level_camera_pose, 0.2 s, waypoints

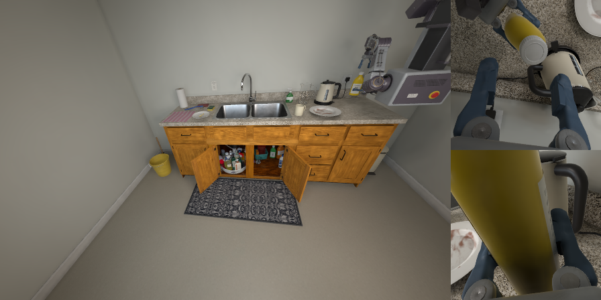R 1203 467 1512, -75 0 66, 65 -15 75, 47. L 1201 282 1502, -1 100 -1, -98 -1 20, 54. Base. Camera 1567, -5 58 81, 100 9 0
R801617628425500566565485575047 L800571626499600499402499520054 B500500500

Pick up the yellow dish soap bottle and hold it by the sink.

R799616628425500566566499575037 L800570628499600499408499539054
